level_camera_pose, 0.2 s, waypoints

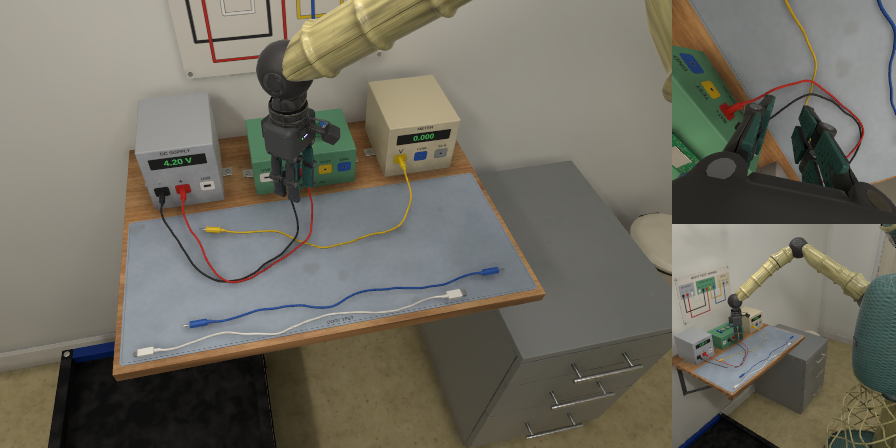R -70 651 678, 1 100 -1, -51 0 -86, 34. Camera 755, 1 75 66, 100 -1 0
R483663419501600499449500414034

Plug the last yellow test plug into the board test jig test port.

R469665416500600499467499405034
